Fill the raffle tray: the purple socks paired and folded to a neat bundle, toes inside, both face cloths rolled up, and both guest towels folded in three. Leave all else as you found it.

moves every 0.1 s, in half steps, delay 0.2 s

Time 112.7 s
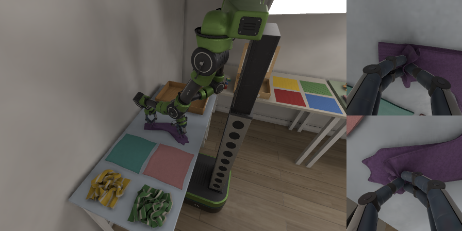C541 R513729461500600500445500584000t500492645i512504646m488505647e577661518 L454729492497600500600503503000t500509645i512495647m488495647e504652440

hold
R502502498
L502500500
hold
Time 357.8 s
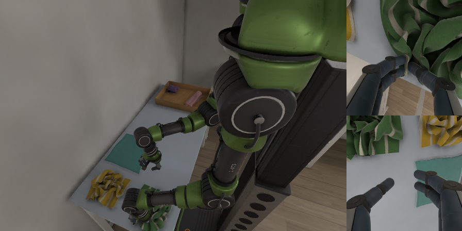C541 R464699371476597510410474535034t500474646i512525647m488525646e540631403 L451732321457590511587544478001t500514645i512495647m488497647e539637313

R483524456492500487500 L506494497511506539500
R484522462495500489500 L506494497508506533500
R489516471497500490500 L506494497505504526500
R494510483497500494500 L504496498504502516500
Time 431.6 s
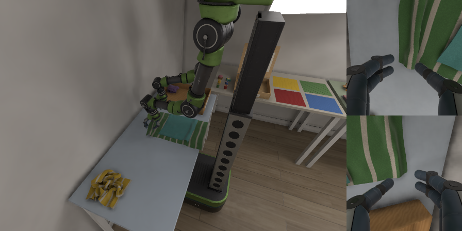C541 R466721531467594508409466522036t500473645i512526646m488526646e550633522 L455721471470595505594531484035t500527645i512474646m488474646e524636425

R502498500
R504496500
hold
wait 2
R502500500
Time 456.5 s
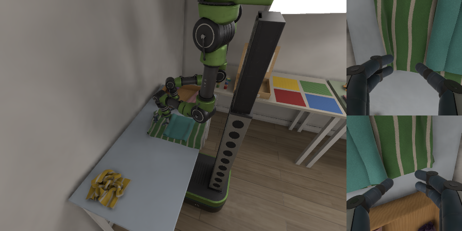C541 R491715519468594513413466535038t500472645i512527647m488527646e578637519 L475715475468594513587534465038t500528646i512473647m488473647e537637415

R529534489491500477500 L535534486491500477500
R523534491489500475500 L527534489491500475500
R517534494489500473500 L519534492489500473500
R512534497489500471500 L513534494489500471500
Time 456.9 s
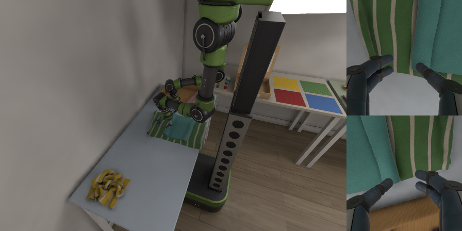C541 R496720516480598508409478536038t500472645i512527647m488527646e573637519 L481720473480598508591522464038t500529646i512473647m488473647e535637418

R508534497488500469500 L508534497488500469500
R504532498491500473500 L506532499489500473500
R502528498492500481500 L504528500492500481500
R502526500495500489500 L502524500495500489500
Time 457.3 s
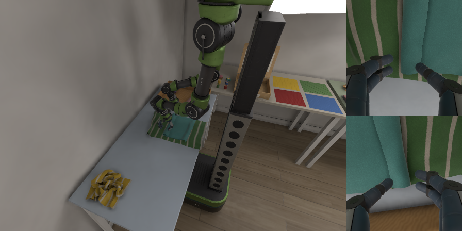C541 R498727516497600501407497537038t500472645i512527647m488527646e562636519 L483727472497600501593504463038t500529646i512473647m488473647e526636425

R504522500497500494500 L502522498
R504518500 L502518498500500496500
R502514500500500498500 L502514498
L502508500
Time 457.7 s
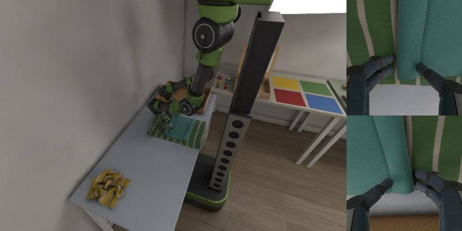C541 R499731516504600498407505537038t500472645i512527647m488527646e556635520 L484731472504600498593496463038t500529646i512473647m488473647e522635429

hold
hold
hold
hold
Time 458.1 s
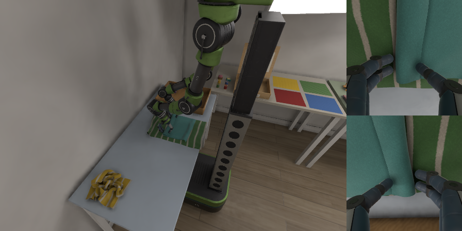C541 R499733516505600498407505537038t500472645i512527647m488527646e554635520 L484733472505600498593495463038t500529646i512473647m488473647e521635429

R502498498500500502500t500505500i500495500m500495500 L502500500500500502500t500495500i500505500m500505500
R502500498500500504500
Ri500495500 Lt500495500i500505500m500505500
R500500500t500505500i500495500m500495500 L500500500t500495500i500505500m500505500
R500498500500500502500i500495500 L500498500502500504500t500495500i500505500m500505500
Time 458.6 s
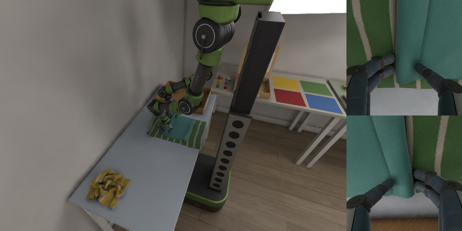C541 R499733515504600498407504537030t500476645i512523647m488523646e555635520 L484733472504600498593495463031t500525646i512477647m488477647e521635429

R500498500503500506500t500505500i500495500m500495500 L500498500503500506500t500495500i500505500m500505500
R502496500503500508500t500505500i500495500m500495500 L502498500503500508500t500495500i500505500m500506500
R504496500505500509500t500505500i500495500m500495500 L502498500503500510500t500494500i500505500m500506500
R504496500505500511500t500505500i500495500m500495500 L502496498505500511500t500494500i500505500m500506500
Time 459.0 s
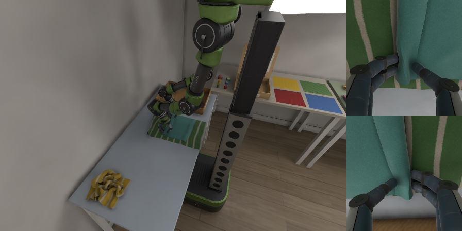C541 R498733516502600499407502537020t500481645i512518647m488518646e557635520 L483733472502600499593498463020t500520646i512482647m488482647e523636428

R502496498506500513500t500505500i500495500m500495500 L502496500506500513500t500494500i500505500m500506500
R502498498506500515500t500505500i500494500m500495500 L504498498506500515500t500494500i500505500m500506500
R502498498506500517500t500505500i500494500m500495500 L504498500506500517500t500494500i500505500m500506500
R504498500508500521500t500505500i500494500m500495500 L504498500508500521500t500493499i500505500m500506499
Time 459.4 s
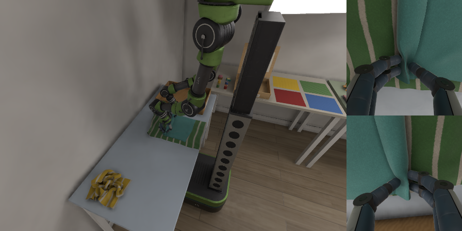C541 R498732516495600502407495537009t500487645i512512647m488513647e562636519 L483732472496600502593505463008t500514646i512488647m488489647e527637425

R504496500509500525500t500506500i500493499m500495500 L504496500511500525500t500493499i500506500m500507499
R504496500506500519500t500502499i500491498m500494499 L504496498508500519500t500497499i500506499m500508499
Ri500493498m500494499 Li500508499
Ri500495498m500493499 Li500508498m500504498
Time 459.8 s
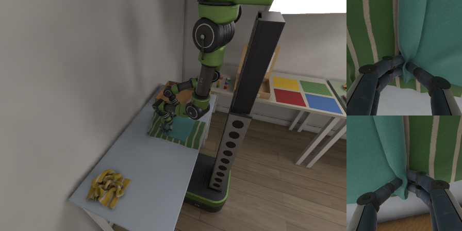C541 R498732516483598507409482536004t500489647i512510649m488509647e571637519 L483732472483598507591518464002t500510647i512491648m488492648e533637419

R500500500 Lt500495498i500503499m500505498
Rt500505498i500494497m500497498 Lt500488495i500507496m500510495
Rt500512495i500489495m500493496 Lt500482492i500512494m500514494
Rt500518492i500485493m500489494 Lt500479490i500515493m500517492
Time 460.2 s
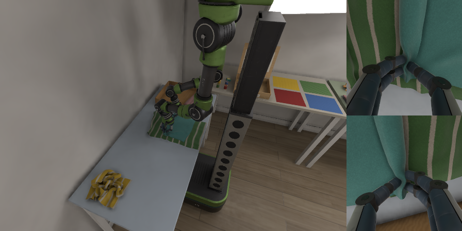C541 R498732516480598507409479536004t500486647i512509648m488505648e572637519 L483732472481598508591521464001t500512647i512493648m488493648e534637419

Rt500519491i500484493m500487494
Li500514493
hold
hold
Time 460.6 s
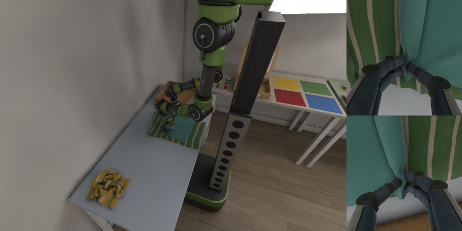C541 R498732516480598507409479536001t500488646i512507647m488505647e572637519 L483732472481598508591521464000t500510646i512494647m488494648e534637418

hold
R502500500502500502500 L502500500500500504500
R506498497506500513500 L506500497504500514500
R509496495511500525500 L509500495509500525500
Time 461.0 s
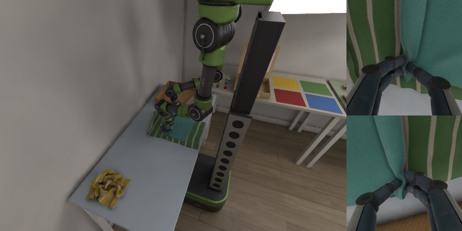C541 R498732516480598508409479536001t500488646i512507647m488505647e572637519 L483732472480598508591521464000t500510646i512494647m488494648e534637418

R515494494514500535500 L513496492514500535500
R517492494517500540500 L517494492517500540500
R517492494517500544500 L517494492517500544500
R517494494517500544500 L517496494517500544500
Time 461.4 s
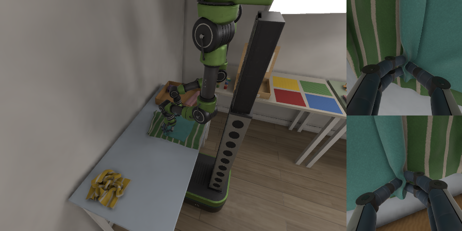C541 R500731515464592515414461534000t500489645i512507647m488505647e583637519 L485731471464592514586539466000t500510646i512494647m488494648e541637410

R517498494517500542500 L517498492517500542500
R517504494515500541500 L517502492517500540500
R519508492514500539500 L519508492514500539500
R519510492512498535500 L517510492514502535500
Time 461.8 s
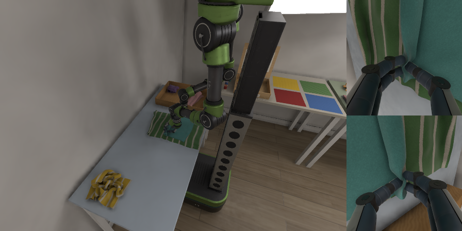C541 R502730514442578524427438529000t500489645i512506647m488506647e595635523 L487731470442578522573562471000t500509646i512494647m488494648e547635399

R515506494509498523500 L513508494511502523500
hold
L502502500502500504500
L500502500
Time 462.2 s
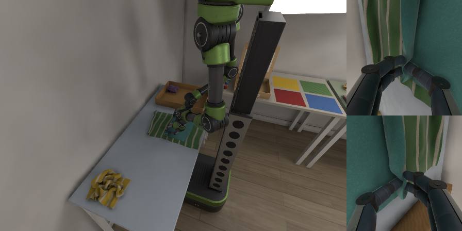C541 R504731513431567528438426524000t500489645i512506647m488506647e599634527 L489731470431567527562574475000t500509646i512493647m488494648e547634393

hold
hold
hold
R500500500
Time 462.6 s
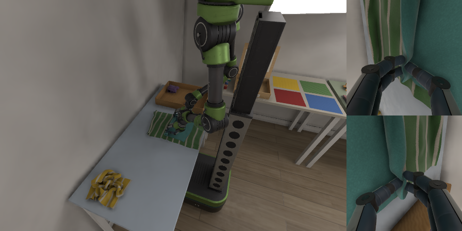C541 R504731513431567528438426524000t500489645i512506647m488506647e599634527 L489731470430566527562575475000t500509646i512493647m488494648e547634393

R498502502
hold
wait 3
R500498500495500493500t500514493i500488494m500489494 L500500500497500490500t500485492i500512494m500515493
R500496500492500483500t500505497i500497497m500498497 L498500500494500481500t500495496i500503497m500504496
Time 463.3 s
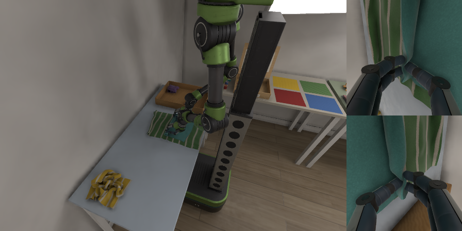C541 R504732513431567528438426524000t500489645i512506647m488506647e599634527 L489731470430566527562575475000t500509646i512493647m488494648e547634393

R500496500489500477500t500495500i500508499m500508499 L496500500491500475500t500506499i500493499m500493498
R500498500489500475500t500492501i500511500m500511500 L496500502489500473500t500510500i500489499m500489498
R500498500492502481500t500491502i500511500m500511501 L498498502492500479500t500511501i500489500m500488499
R498498500494502485500t500494501 L498498500494500483500t500507501i500493500m500492500
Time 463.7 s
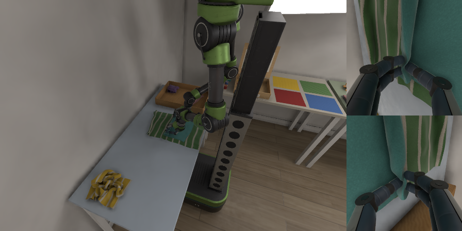C541 R504731513437574524431433527006t500487644i512510646m488510646e598635524 L489732469438574525569567473004t500512644i512490646m488490646e548635396

R502498500492500479500t500498500i500503500m500502500 L502498498492500479500i500498501m500497501
R504498498489500471500t500498500i500501500 L504498498489500471500
R506498497486500463500i500499500 L506498499486500465500m500501500
R506498497486500461500 L506500499484500462500m500501500
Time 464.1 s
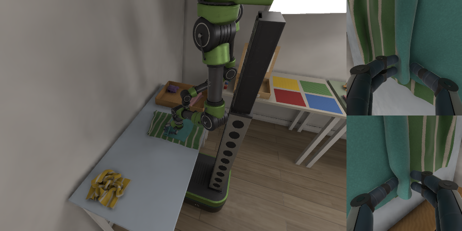C541 R504731513447582521424443531020t500481645i512519647m488518647e594636522 L489732469448583521577557470020t500518645i512481647m488481647e547635401

R506498497485500459500 L506500499483500460500t500502501
R504500498485500459500t500501500 L504500498483500460500
R502500498483500460500t500501500 L504500498483500460500
R502502500486500461500 L504502500486500461500
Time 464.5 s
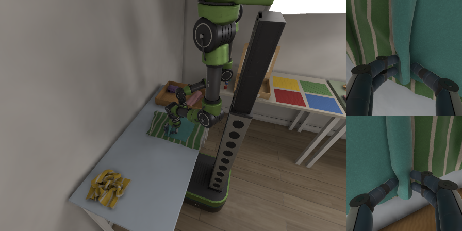C541 R505731513467593513413464535021t500480646i512518647m488518647e585637520 L490732469467594513587535465021t500520646i512482647m488482647e542637409

R502500500489500473500 L502500500489500473500
hold
Lt500499500
hold
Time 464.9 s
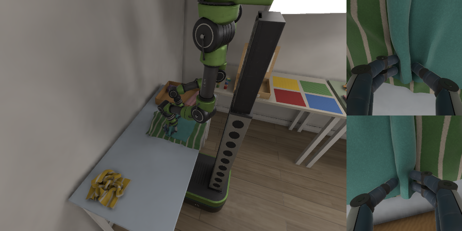C541 R506732513486599505408485537020t500481645i512518647m488518647e576637519 L491732469486599505592515463021t500521646i512482647m488482647e536637416

hold
L502500500
hold
hold
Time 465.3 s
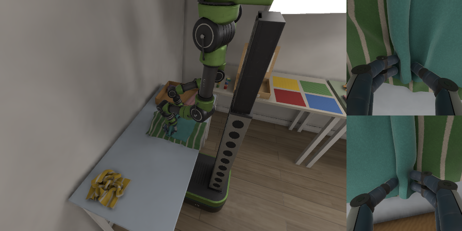C541 R506732512487599505408486537020t500481645i512518647m488518647e575637519 L491732469487599505592513463020t500520646i512482647m488482647e536637416

L500500500
L500500500
hold
hold
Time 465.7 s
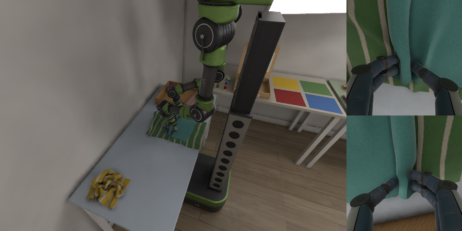C541 R506732512487599505408486537020t500481645i512518647m488518647e575637519 L491732469487599505592513463020t500520646i512482647m488482647e536637417

R502496500500500496500 L502494500500500496500
R502492500499500492500 L504490500499498492500
R504488498497500488500 L506486499497498488500
R506486497496500484500 L508484497496500486500
R508486497494500483500 L508484497494500485500
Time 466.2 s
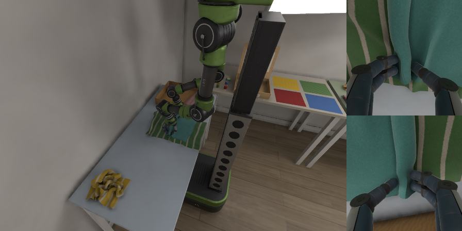C541 R506731512490599504408490537020t500481645i512518647m488518647e574637519 L491731469491600504593510464020t500520646i512482647m488482647e535637417

R510488497494500483500 L510486497494500485500
R510492497494500485500 L510492497494500485500
R510496497494500485500 L509498495494500483500
R510502497492500483500 L507504495492500481500
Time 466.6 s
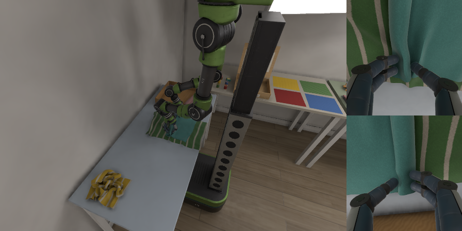C541 R508729512500600500407500537020t500481645i512518647m488518647e570637519 L493729468500600501593500463020t500520646i512482647m488482647e533637420

R506506497492500481500 L506506497492500481500
R506510497492502481500 L506508497494498483500
R502508498494502485500 L504508500496498486500
L504506500497498492500
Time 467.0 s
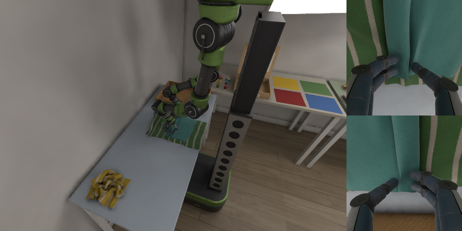C541 R509730511511599496408512537020t500481645i512518647m488518647e563636519 L494730468511599496593488464020t500520646i512482647m488482647e528637424

R504502500 Li500500499
hold
hold
Rm500501501
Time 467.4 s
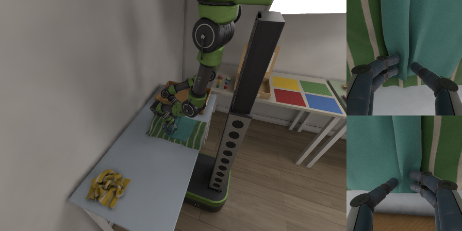C541 R509731511515599494409516537019t500481645i512518647m488517646e560636519 L494731467514599495592485465020t500520646i512483646m488482647e526636426

Rm500502501 L500500500
R500500500 Li500499501
hold
Ri500501500e492492501 Li500498501e494492505
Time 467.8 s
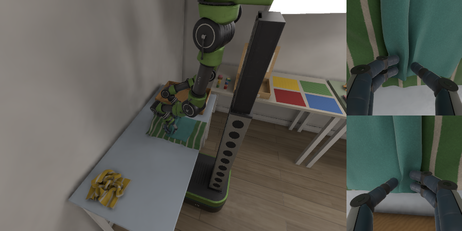C541 R509731511515599494409516537019t500481645i512518647m488517647e560636519 L494731468514599495592485465020t500520646i512483646m488482647e526636426

Lm500499500
Rm500502500
hold
Rm500502500
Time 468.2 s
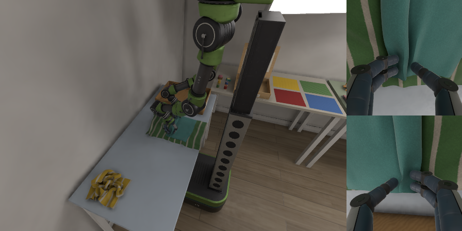C541 R509731511515599494409516537020t500481645i512518647m488518647e560635519 L494731468514599495592485465020t500520646i512482647m488482646e525635426

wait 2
Rm500502501
R498500500 L498500500 B498500500
R492500503 L492500503 B496500500
R489500505m500502501 L488500503 B493500500
R483500506i500499500 L483500506 B491500500
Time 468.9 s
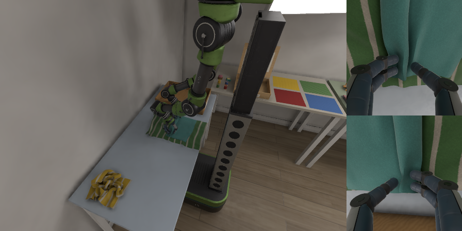C541 R509731511515599494409516537020t500481645i512519647m488518646e560635519 L494731468514599495592485465020t500520646i512482647m488482646e526635426

R479500506 L479500506 B489500500
R473498509 L473500509 B487499500
R471500509 L471500511 B486499500
R469498512 L469500512 B486500500
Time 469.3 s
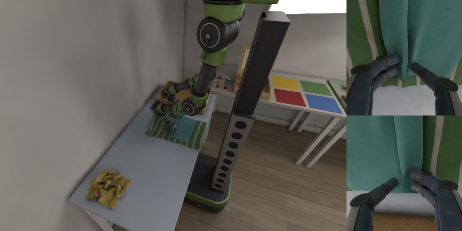C541 R510731511515599494409516537020t500481645i512518647m488519647e560634518 L495731467514599495592485465020t500520646i512482647m488481646e527634427

R467500512 L467498512 B485500500
R467498512 L467498512 B485499500
R471500511m500500499 L469498510m500501500 B487499501
R473498511 L473498511 B488500501
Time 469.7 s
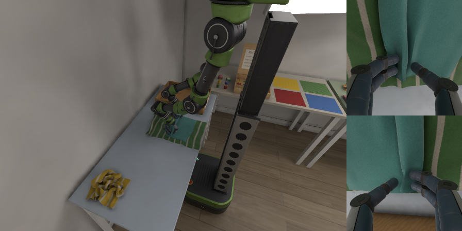C541 R510731511515599494409516537020t500481645i512518647m488519647e559632516 L495731467515599495592485465021t500520646i512482647m488481647e528633429

R475500509 L477500509 B490500500
R481498506 L481500506 B492500499
R484498504m500499500 L486500504 B494500500
Rm500499501 L490500503
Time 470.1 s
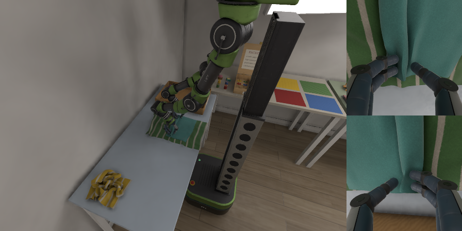C541 R510731511515599494409516537020t500481645i512518647m488519646e557629516 L495731467514599495592485465020t500520646i512482647m488482647e527631431

R496500500
hold
hold
L502498500
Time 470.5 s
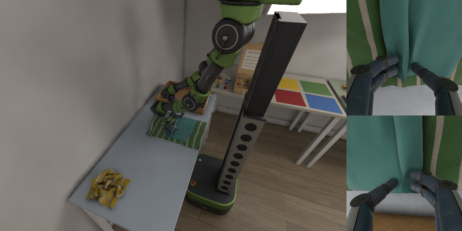C541 R510731511515599494409516537019t500481645i512517646m488517647e556629516 L495731467514599495592485465020t500520646i512482647m488482646e526630431

Rm500501500
hold
Rm500502500
hold
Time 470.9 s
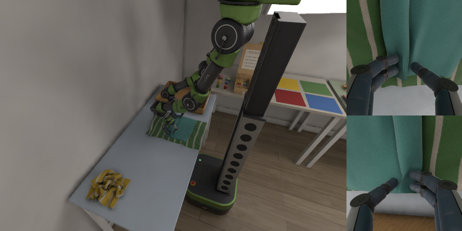C541 R510731511515599494409516537019t500481645i512517646m488517647e556629516 L494731467514599495592485465020t500520646i512482647m488482646e527630431

Li500499500
Li500499500
R502498500 Li500499500
Li500500501
Rm500502501 Li500500501
R500500500498500496500 L502500500498500496500i500501500
R500502502495498491500 L500500502495502491500i500500499
